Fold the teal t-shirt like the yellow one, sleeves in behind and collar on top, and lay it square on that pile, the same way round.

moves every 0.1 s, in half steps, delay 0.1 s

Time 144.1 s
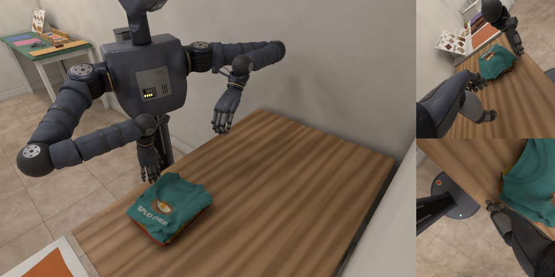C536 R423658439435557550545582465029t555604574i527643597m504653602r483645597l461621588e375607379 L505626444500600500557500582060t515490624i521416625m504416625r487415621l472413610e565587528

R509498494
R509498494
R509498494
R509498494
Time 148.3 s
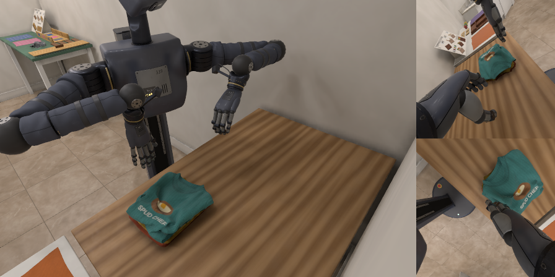C536 R424627427437561549548580464029t555604574i527643597m505653602r483645597l461621588e369584377 L505626444500600500557500582060t515490624i521416625m504416625r487415621l472413610e565587528

R501474455e481466507
R502476453498500499500e482476505
R502478453497500498500e489486505
R502480453e485482504
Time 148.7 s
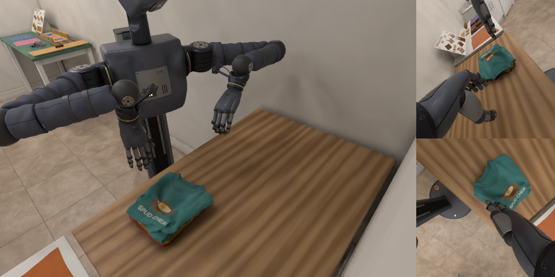C536 R424621417438562548550578463029t555604574i527643597m505653602r483645597l461621588e365578378 L505626444500600500557500582060t515490624i521416625m504416625r487415621l472413610e565587528

R502486461e489472505
R501490469498498499500
R502492479
R502496487
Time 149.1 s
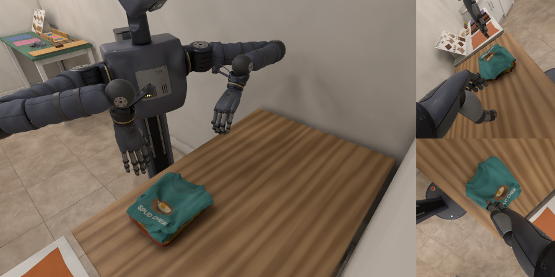C536 R425617408439564547551577462029t555604574i527643597m505653602r483645597l461621588e363574379 L505626444500600500557500582060t515490624i521416625m504416625r487415621l472413610e565587528

hold
hold
R500500500
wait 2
R503500499l500499501
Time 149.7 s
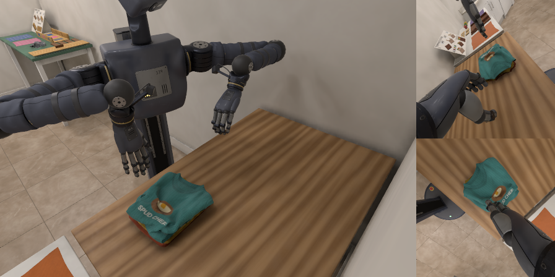C536 R425617406439564546551577462029t555604574i527643597m505653602r483645597l461621588e363574379 L505626444500600500557500582060t515490624i521416625m504416625r487415621l472413610e565587528

R508500498l499502497
R517500497
R527502496
R535502495
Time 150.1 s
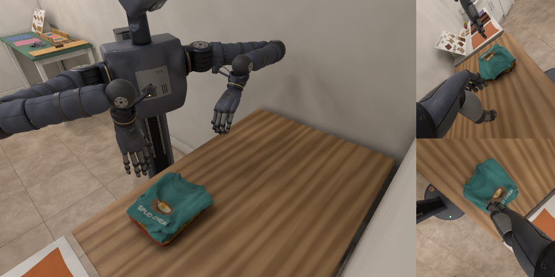C536 R427617406439564546551577462029t555604574i527643597m505653602r483645597l461620589e365574379 L505626444500600500557500582060t515490624i521416625m504416625r487415621l472413610e565587528

R542504492502502501500
R547508491
R552510491501500503500
R553512490
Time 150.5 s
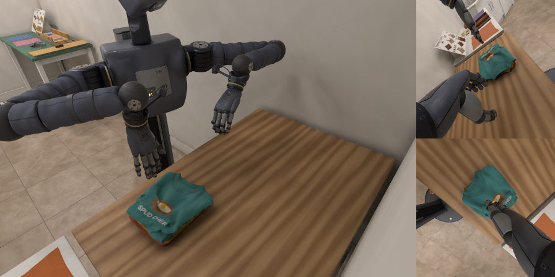C536 R436618404439563548551577462029t555604574i527643597m505653602r483645597l460621588e373574377 L505626444500600500557500582060t515490624i521416625m504416625r487415621l472413610e565587528

R551514488502500501500
R550516490502500501500
R548516489
R547518488502500501500e545504501
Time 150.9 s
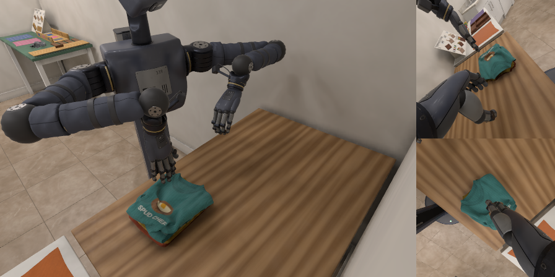C536 R447621402438562548549579463029t555604574i527643597m505653602r483645597l460621588e385576376 L505626444500600500557500582060t515490624i521416625m504416625r487415621l472413610e565587528

R546522490e548502503
R544522491501500503500
R543522490
R541522489
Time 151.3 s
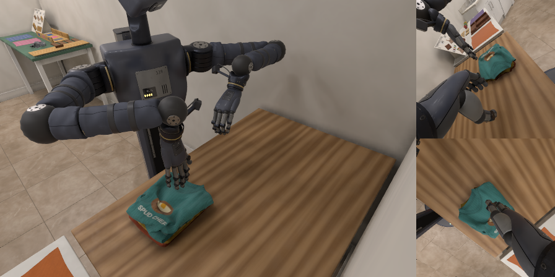C536 R457625399436560549548580464029t555604574i527643597m505653602r483645597l460621588e396577377 L505626444500600500557500582060t515490624i521416625m504416625r487415621l472413610e565587528

R541522489502502501500l500499501
R541524489l500502497
R542528487
R542532485500500500500
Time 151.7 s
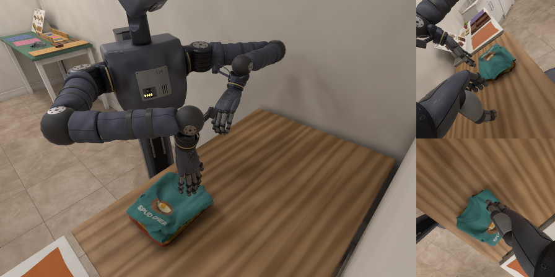C536 R467630397436559550547581464029t555604574i527643597m505653602r483645597l461619590e405580378 L505626444500600500557500582060t515490624i521416625m504416625r487415621l472413610e565587528

R541536486
R534540489502500501500
R527542492
R518546495
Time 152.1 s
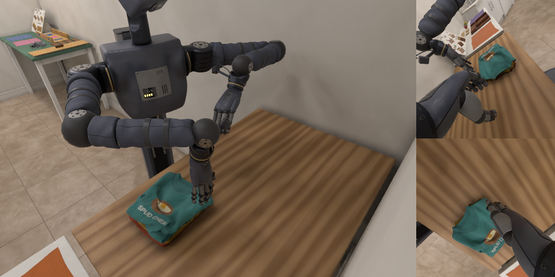C536 R475638394436558550546582465029t555604574i527643597m505653602r483645597l461621588e415584381 L505626444500600500557500582060t515490624i521416625m504416625r487415621l472413610e565587528

R508546498
R503544502
R502540501e505516503
R499534502e506510502
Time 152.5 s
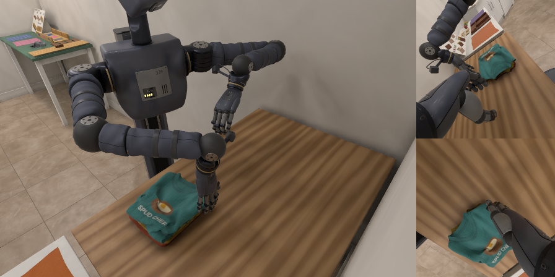C536 R478648393436558550546582465029t555604574i527643597m505653602r483645597l461621588e418590383 L505626444500600500557500582060t515490624i521416625m504416625r487415621l472413610e565587528

R500528500
R500520500
R500512500
hold
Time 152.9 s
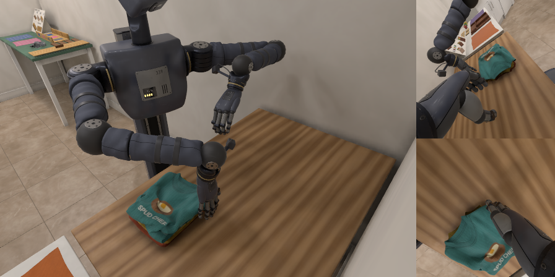C536 R478654394436558550546582465029t555604574i527643597m505653602r483645597l461621588e419592383 L505626444500600500557500582060t515490624i521416625m504416625r487415621l472413610e565587528

hold
hold
R499498502
R496500502
R495500504499500502500
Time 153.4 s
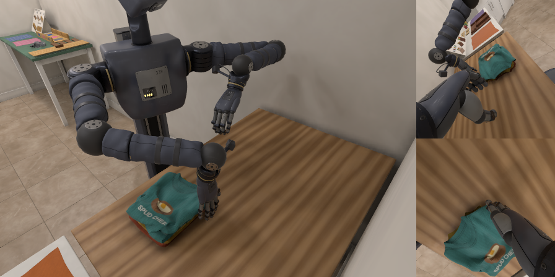C536 R478655394436558550546582465029t555604574i527643597m505653602r483645597l461621588e419593383 L505626444500600500557500582060t515490624i521416625m504416625r487415621l472413610e565587528

R494500506l500499501
R491498506500498500500l499502497
R491498506
R490500508
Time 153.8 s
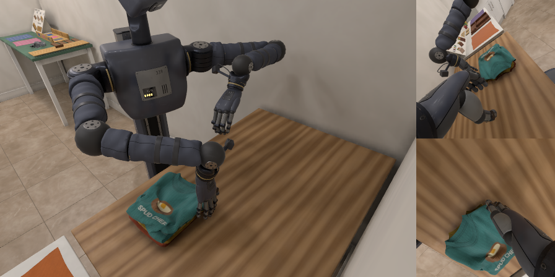C536 R477655395435558550546582465029t555604574i527643597m505653602r483645597l461620589e418593383 L505626444500600500557500582060t515490624i521416625m504416625r487415621l472413610e565587528

R490500508
R490500508499500502500
R491498506l500502497
R491498506
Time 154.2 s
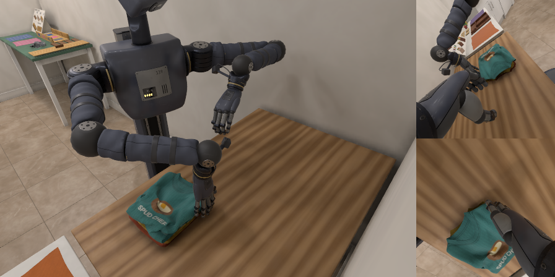C536 R475655396435558549546582465029t555604574i527643597m505653602r483645597l460621588e416593382 L505626444500600500557500582060t515490624i521416625m504416625r487415621l472413610e565587528

R491498506
R492498509
R492496509
R491496506
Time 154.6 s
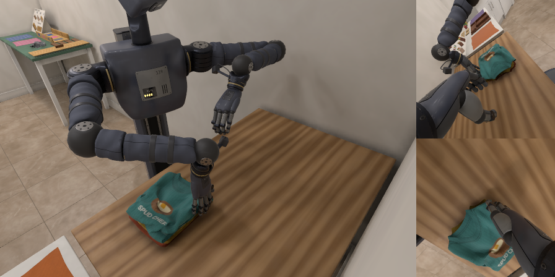C536 R473655398435558549545582465029t555604574i527643597m505653602r483645597l461620588e414592381 L505626444500600500557500582060t515490624i521416625m504416625r487415621l472413610e565587528

R491496506
R491494506
R491492506
R492494504
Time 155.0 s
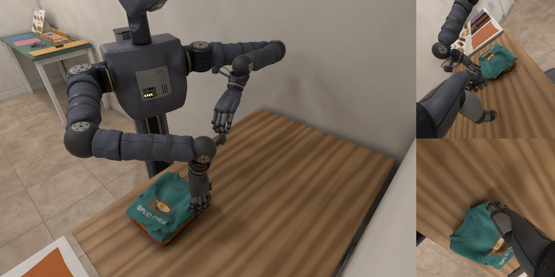C536 R471654399435558549545582465029t555604574i527643597m505654601r483645597l461620588e412592380 L505626444500600500557500582060t515490624i521416625m504416625r487415621l472413610e565587528

R494496506m499500501
R495496504
Rm499498503
hold
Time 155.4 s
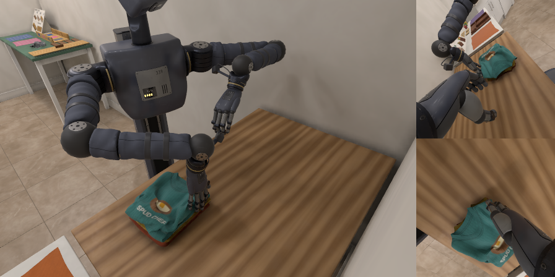C536 R470652400435558549546582465030t555604574i527643597m504655600r483645597l461620588e410591380 L505626444500600500557500582060t515490624i521416625m504416625r487415621l472413610e565587528

Rm500498502
hold
Rm500499501
R500500500m500499502
R504500498
